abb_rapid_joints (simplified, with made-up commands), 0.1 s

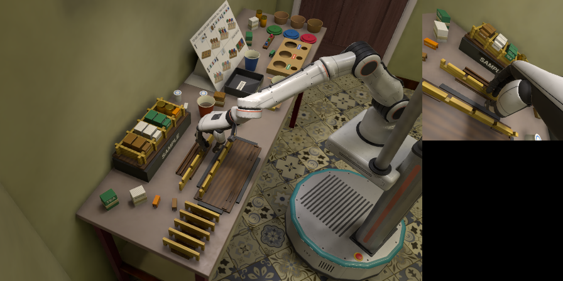R joints -67 36 76 -50 52 50, 419 664 84, 1 0 -100, 91 42 1, 18, tips 21 47 177, 34 86 178, 9 86 178, -14 58 93, -31 56 84. Torso joints 461. Base. Camera -298 1282 1188, 50 -44 -75, -64 -77 1
MoveAbsJ [-67.4,36.1,76.0,-50.0,52.1,50.1], v10, fine, tool0;
g_MoveTo 18.2;
Set_thumb [21.1,46.5,176.7];
Set_index [33.8,85.9,178.2];
Set_middle [9.0,86.2,177.6];
Set_ring [-14.1,57.5,92.7];
Set_little [-30.9,56.1,83.8];
Set_torso [460.5];
Set_base [0.0,0.0,0.0];

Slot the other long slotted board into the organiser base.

MoveAbsJ [-65.4,40.4,68.9,-47.6,53.8,44.8], v300, fine, tool0;
g_MoveTo 19.6;
Set_thumb [21.3,45.6,176.8];
Set_index [34.1,86.5,178.2];
Set_middle [9.0,86.7,177.6];
Set_ring [-14.3,57.6,93.2];
Set_little [-29.9,55.2,84.2];
